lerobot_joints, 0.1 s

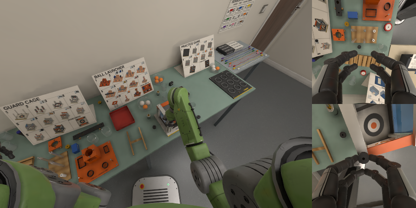R joints -12 -34 84 56 128 137 -140, 435 -124 172, 0 0 -100, 18 -98 0, 20, tips 18 -18 146, 18 18 147, -18 6 142, -18 -5 142. L joints 70 -5 87 35 70 -160 27, 232 617 284, 0 -1 -100, -89 -46 0, 30, tips 18 23 146, 18 -23 147, -18 -23 147, -18 23 146. Torso joints 821. Base. Camera 105 -3 838, 58 -4 -81, -6 -100 0
{"right_j1.pos": -11.7, "right_j2.pos": -33.6, "right_j3.pos": 84.2, "right_j4.pos": 56.5, "right_j5.pos": 128.1, "right_j6.pos": 136.9, "right_j7.pos": -140.3, "right_grip.pos": 16, "right_thumb_x.pos": 18.2, "right_thumb_y.pos": -18.4, "right_thumb_z.pos": 146.2, "right_index_x.pos": 18.4, "right_index_y.pos": 17.7, "right_index_z.pos": 146.7, "right_middle_x.pos": -18.4, "right_middle_y.pos": 6.0, "right_middle_z.pos": 141.7, "right_ring_x.pos": -18.4, "right_ring_y.pos": -4.8, "right_ring_z.pos": 141.6, "left_j1.pos": 70.3, "left_j2.pos": -5.0, "left_j3.pos": 86.8, "left_j4.pos": 34.9, "left_j5.pos": 70.4, "left_j6.pos": -159.6, "left_j7.pos": 27.4, "left_grip.pos": 24, "left_thumb_x.pos": 18.3, "left_thumb_y.pos": 23.2, "left_thumb_z.pos": 146.2, "left_index_x.pos": 18.4, "left_index_y.pos": -23.3, "left_index_z.pos": 146.7, "left_middle_x.pos": -18.4, "left_middle_y.pos": -23.3, "left_middle_z.pos": 146.6, "left_ring_x.pos": -18.4, "left_ring_y.pos": 23.1, "left_ring_z.pos": 146.4, "t1.pos": 821.0, "forward.pos": 0.0, "left.pos": 0.0, "turn_left.pos": 0.0}

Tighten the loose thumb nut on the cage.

{"right_j1.pos": -12.9, "right_j2.pos": -31.6, "right_j3.pos": 79.8, "right_j4.pos": 60.7, "right_j5.pos": 125.8, "right_j6.pos": 139.9, "right_j7.pos": -118.8, "right_grip.pos": 4, "right_thumb_x.pos": 18.4, "right_thumb_y.pos": 1.2, "right_thumb_z.pos": 137.4, "right_index_x.pos": 18.4, "right_index_y.pos": -11.3, "right_index_z.pos": 132.7, "right_middle_x.pos": -18.4, "right_middle_y.pos": -8.0, "right_middle_z.pos": 134.7, "right_ring_x.pos": -18.4, "right_ring_y.pos": 9.2, "right_ring_z.pos": 134.6, "left_j1.pos": 70.3, "left_j2.pos": -5.0, "left_j3.pos": 86.8, "left_j4.pos": 34.9, "left_j5.pos": 70.5, "left_j6.pos": -159.6, "left_j7.pos": 27.4, "left_grip.pos": 24, "left_thumb_x.pos": 18.3, "left_thumb_y.pos": 23.2, "left_thumb_z.pos": 146.1, "left_index_x.pos": 18.4, "left_index_y.pos": -23.4, "left_index_z.pos": 146.7, "left_middle_x.pos": -18.4, "left_middle_y.pos": -22.7, "left_middle_z.pos": 146.5, "left_ring_x.pos": -18.4, "left_ring_y.pos": 23.2, "left_ring_z.pos": 146.4, "t1.pos": 821.1, "forward.pos": 0.0, "left.pos": -0.1, "turn_left.pos": 0.0}
